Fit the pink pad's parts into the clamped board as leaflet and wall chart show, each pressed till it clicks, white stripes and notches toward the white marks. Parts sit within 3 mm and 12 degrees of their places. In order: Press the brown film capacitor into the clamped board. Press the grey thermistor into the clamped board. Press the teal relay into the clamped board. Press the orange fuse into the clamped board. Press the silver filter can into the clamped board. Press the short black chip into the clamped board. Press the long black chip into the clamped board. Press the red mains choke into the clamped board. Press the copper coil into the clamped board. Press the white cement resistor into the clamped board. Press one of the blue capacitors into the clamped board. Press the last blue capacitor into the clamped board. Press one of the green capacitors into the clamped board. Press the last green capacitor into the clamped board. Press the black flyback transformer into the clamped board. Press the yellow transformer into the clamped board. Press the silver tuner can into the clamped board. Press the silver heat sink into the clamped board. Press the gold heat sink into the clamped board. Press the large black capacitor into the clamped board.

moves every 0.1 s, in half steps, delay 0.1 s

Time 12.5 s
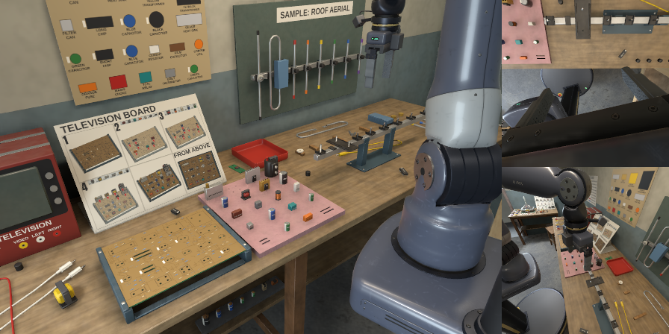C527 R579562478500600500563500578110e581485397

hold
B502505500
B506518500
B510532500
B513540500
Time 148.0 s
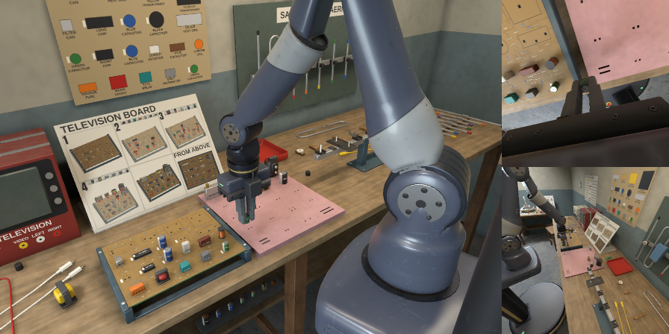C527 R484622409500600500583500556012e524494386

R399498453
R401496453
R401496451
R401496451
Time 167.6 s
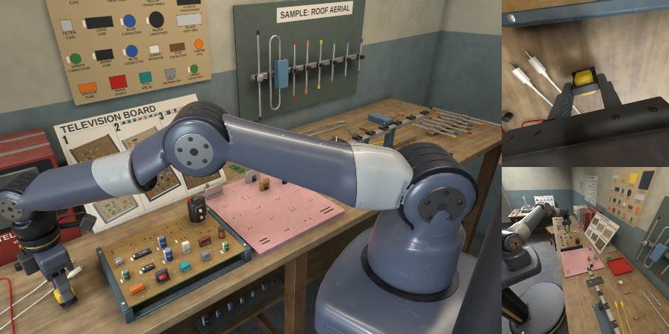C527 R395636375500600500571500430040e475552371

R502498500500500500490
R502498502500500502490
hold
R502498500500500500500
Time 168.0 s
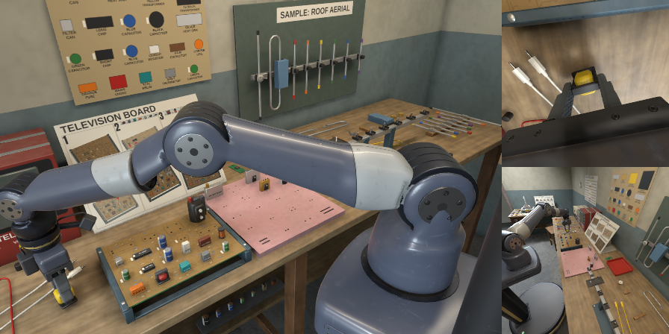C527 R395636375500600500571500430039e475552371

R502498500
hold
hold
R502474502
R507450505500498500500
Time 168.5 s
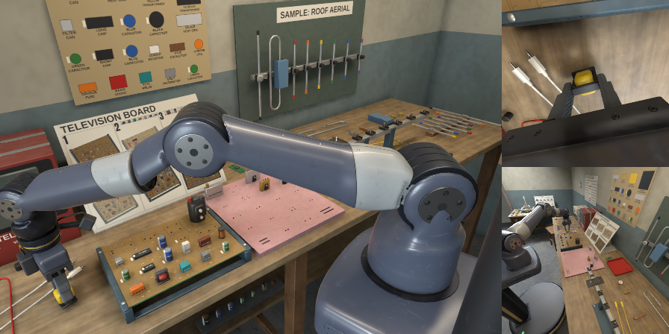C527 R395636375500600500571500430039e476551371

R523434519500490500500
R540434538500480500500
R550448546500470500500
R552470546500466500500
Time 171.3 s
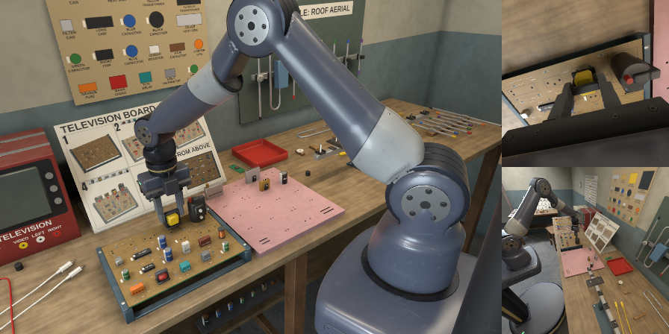C527 R443626422501600500582500557039e502514395

hold
R502502500500500502500
R502508502
R504508501
R502506500
R502506500
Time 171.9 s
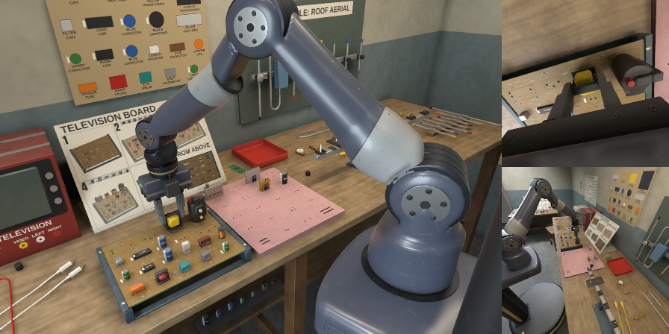C527 R443627423500600500582500557039e501515396

R502506500
R502504500
R502506500
R502502500
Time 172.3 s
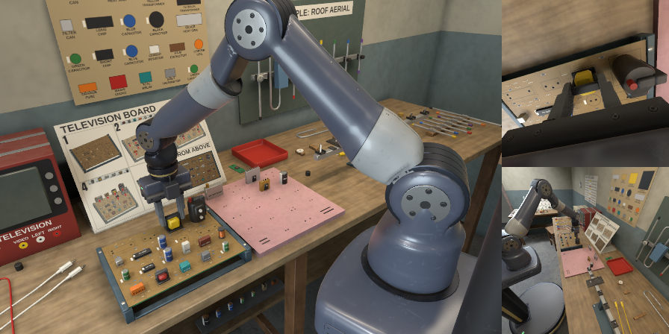C527 R443628423500600500582500557039e501515396

R502500500
hold
R502498500
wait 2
R502498500500500500514
R502498500500500500511
hold
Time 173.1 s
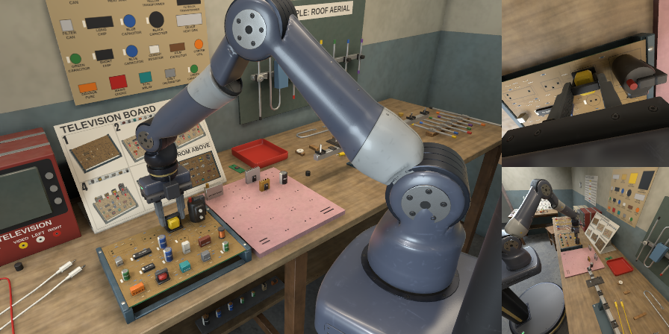C527 R443628423500600500582500557049e501515396

hold
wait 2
R502476500
R502450502
R503426503
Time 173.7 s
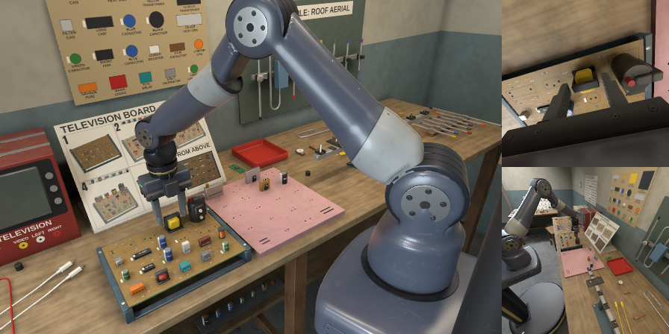C527 R443623423500600500582500557050e503513395

R509418510500500500516
R524444542
R539482573
R545506588
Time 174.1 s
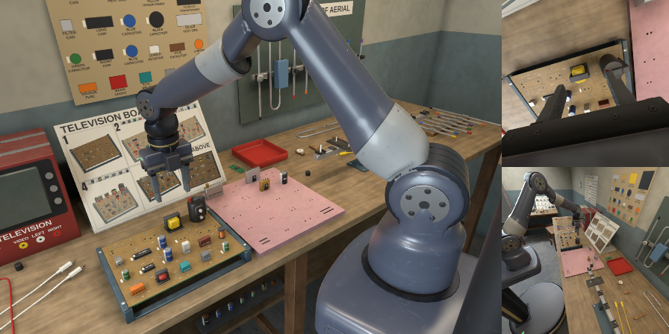C527 R447612431500600500582500557066e509508397

R545516588
R547520588
R547520588
R544518586
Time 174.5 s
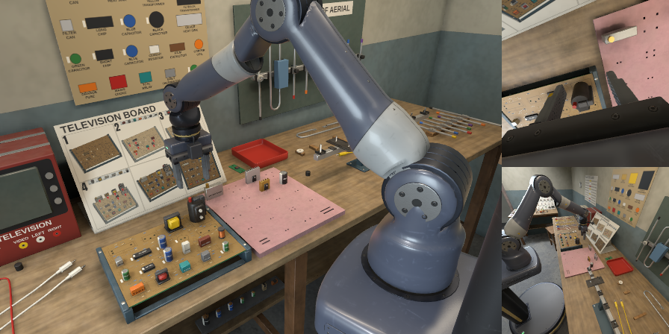C527 R456616451500600499582500557066e512512407

R543520578
R532522560
R524528542
R513526520
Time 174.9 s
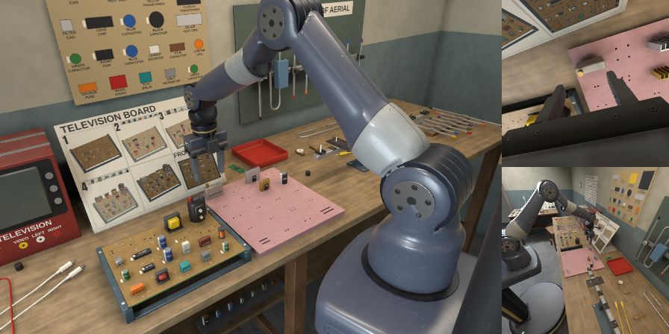C527 R463621465500600499582500557066e514517416

R505522505
R502510500
hold
hold
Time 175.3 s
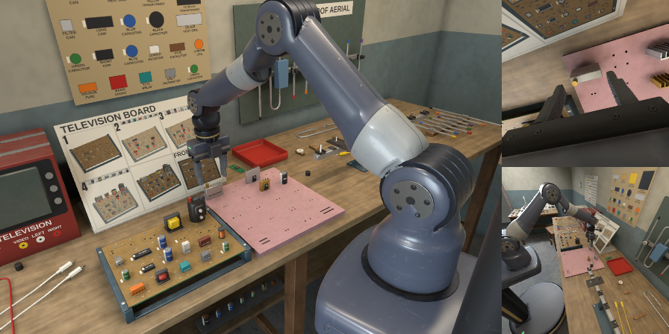C527 R464625466500600500582500557066e513518417

hold
R502510500
R502522500
R502530500498502500500
R502530498
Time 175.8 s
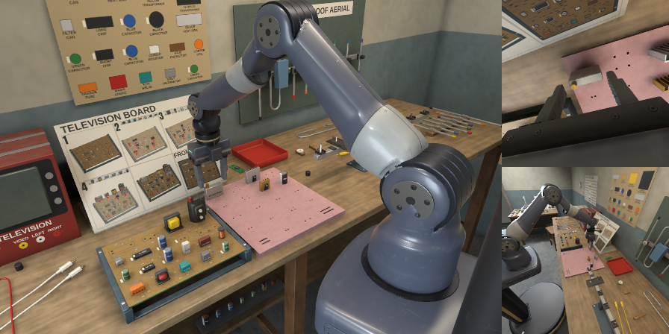C527 R464629466500600499583500556066e512520418

R502528498
R502522500
R502514500
R502506500
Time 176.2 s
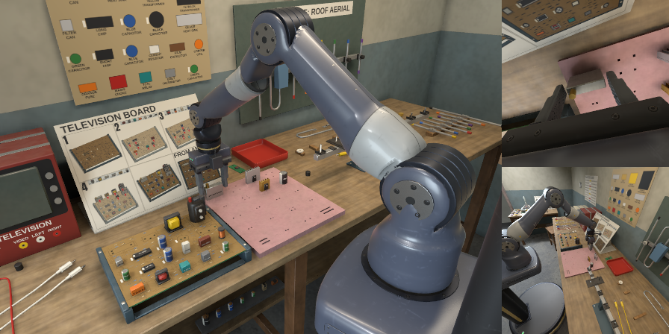C527 R464634466500600499583501556066e511523420

hold
R502500500
R502500500500500500460
R502498500500500500460
R502498500502500500460
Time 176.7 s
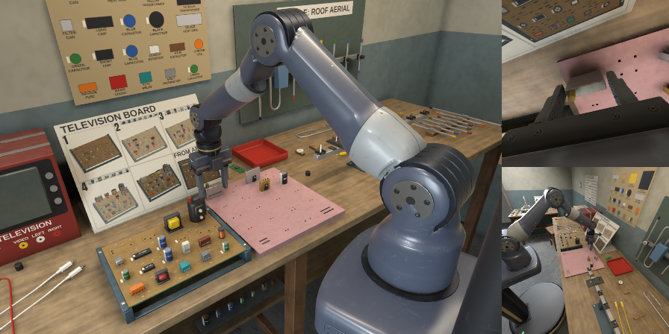C527 R464635466500600499583501556058e511523420

R502498500502500502460
R502498498500500502490
R502498498498500500490
R502498500500500500490
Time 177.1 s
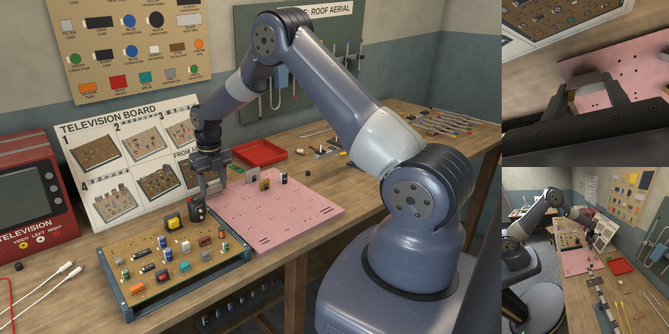C527 R464635466499600499583501556055e511523420

hold
hold
hold
hold
R502474500
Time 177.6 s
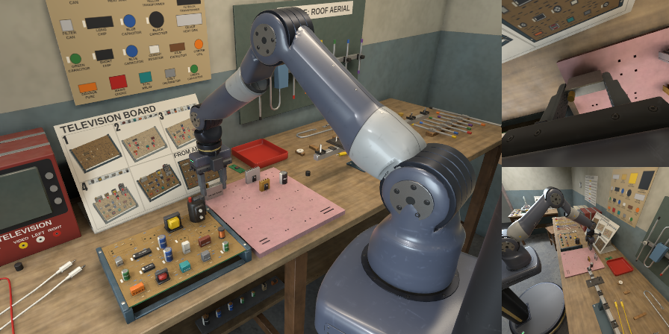C527 R464635466500600500583501556055e511523420

R497448495
R479444470
R456452444
R442464427
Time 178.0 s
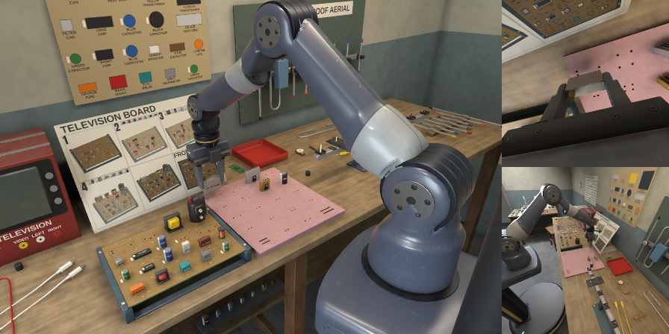C527 R461625461499600500583501556055e511517414

R436474418
R433478415
R433480415
R436480416
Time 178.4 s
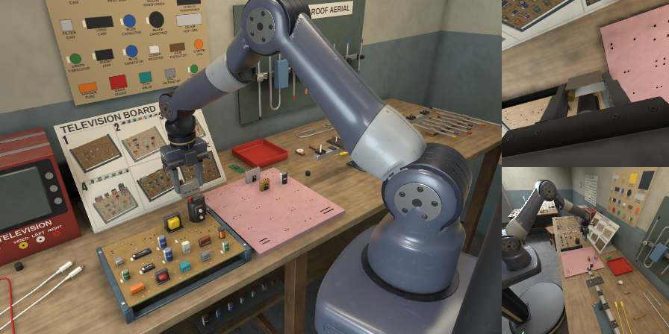C527 R446620444500600500583500556055e505515404

R433480415
R433480415
R435482414
R436480418
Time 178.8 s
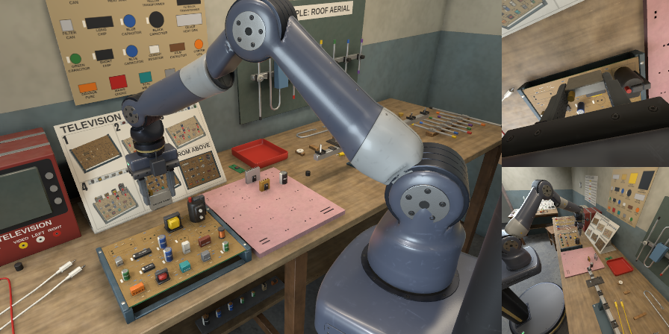C527 R432616425500600500583500556055e498517394

R436482418
R441500423
R450522435
R473544463
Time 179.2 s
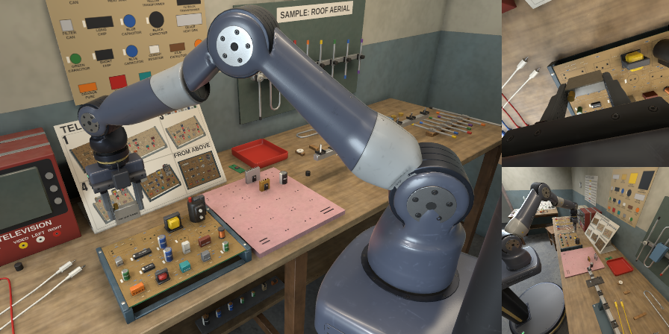C527 R418615408500600500583500556055e491523386

R491556486
R502546502
R504528501
R504512501
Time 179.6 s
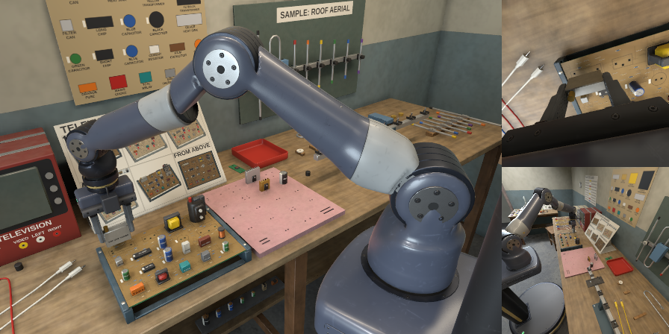C527 R415625405500600500583500556055e488528386

hold
hold
hold
R502502502500498500500
R504504501
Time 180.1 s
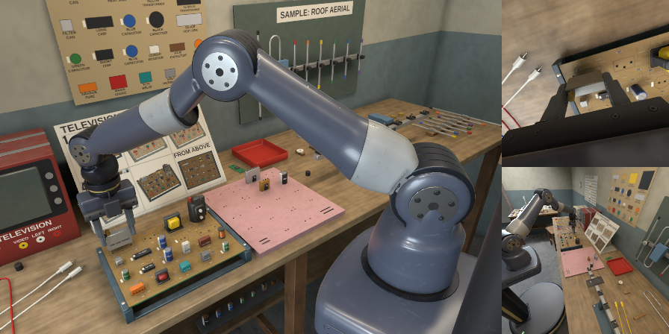C527 R415626405500600500583500556055e488528386

R504506501498500500500
R502506500
R502506500500500500500
R502504500
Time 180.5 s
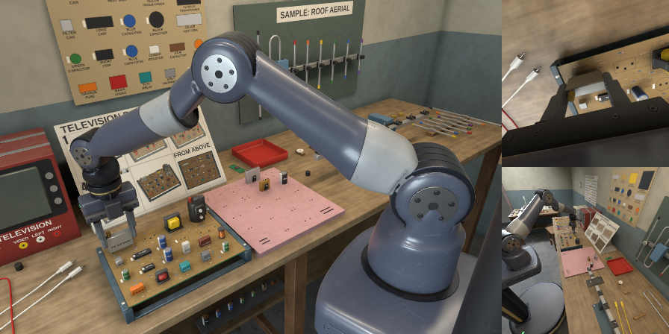C527 R415628405500600499582501557055e487529387

R504504501
R504504501
R502502500
R502500500
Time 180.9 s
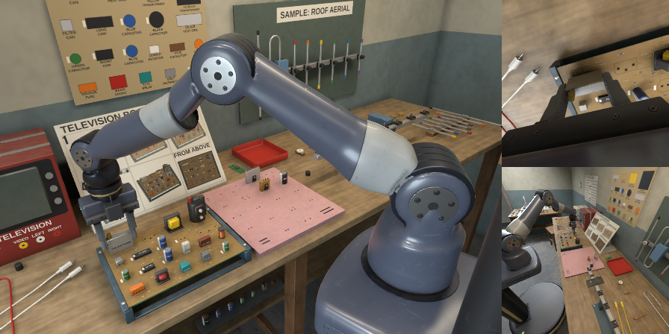C527 R416629405500600499582500557055e487530387

R502498500
R502496500
hold
hold
R502496500500500500514
R502496500500500500511
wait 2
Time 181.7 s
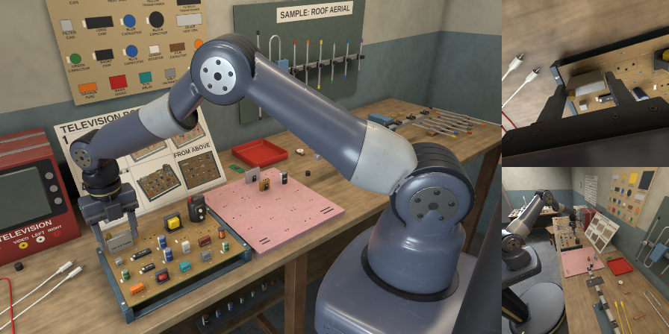C527 R415629405500600499582500557066e487529387

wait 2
R504474501
R504446501
R505418503
R511410512500500500494
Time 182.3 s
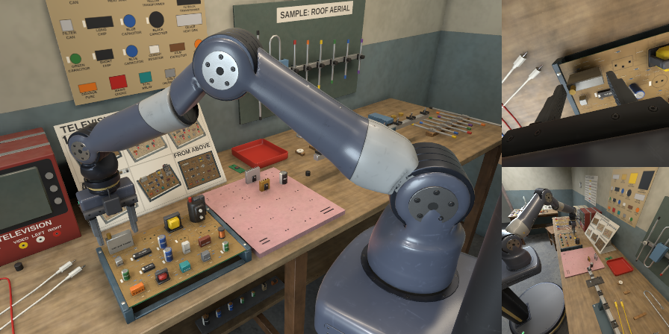C527 R416621405500600499582500557066e490524386

R537434537
R564470563
R577496577
R575506577
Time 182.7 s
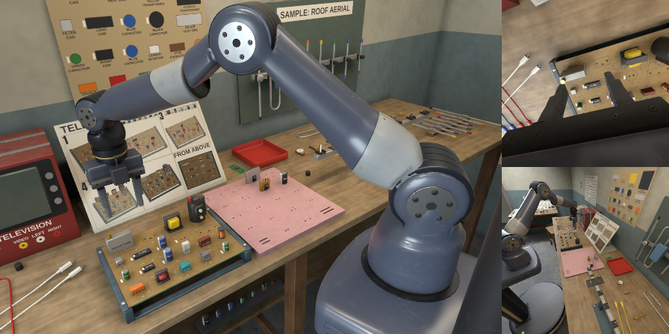C527 R425610415500600499582500557060e498515391

R575510577
R577510577
R579510578
R578510579
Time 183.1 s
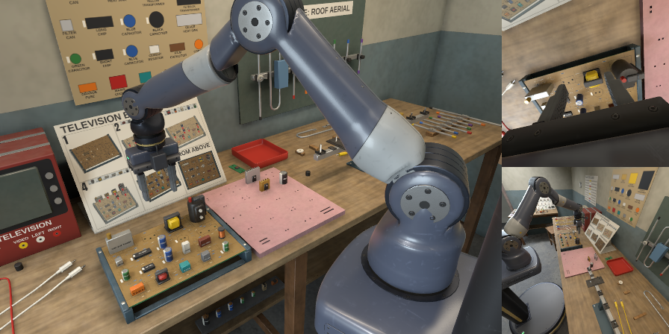C527 R441613432500600499582501557060e506511399

R577510577
R577510577
R577510577
R575510577
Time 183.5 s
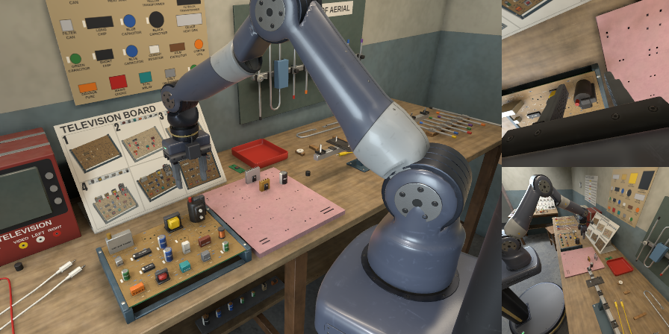C527 R457615449500600499582501557060e514510408

R575512575
R575512575
R577510577
R577510577
